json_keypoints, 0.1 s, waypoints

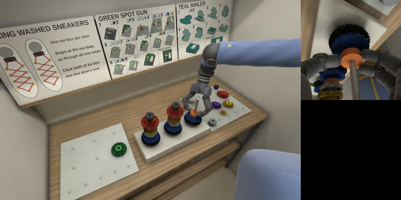R 641 0 926, -41 12 -90, -52 -85 12, 33, tips 0 -29 158, 15 28 161, -15 27 160. Base. Camera 65 141 1542, 72 13 -68, 15 -99 -2
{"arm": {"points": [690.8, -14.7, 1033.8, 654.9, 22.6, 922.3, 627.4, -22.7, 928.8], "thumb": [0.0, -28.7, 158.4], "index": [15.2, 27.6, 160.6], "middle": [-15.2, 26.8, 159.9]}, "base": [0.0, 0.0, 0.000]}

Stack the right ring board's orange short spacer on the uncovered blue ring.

{"arm": {"points": [690.7, -14.8, 1035.4, 658.3, 28.4, 923.1, 623.8, -28.4, 931.2], "thumb": [0.0, -36.6, 159.8], "index": [15.2, 36.2, 161.8], "middle": [-15.2, 35.1, 161.0]}, "base": [-0.1, 0.1, -0.001]}
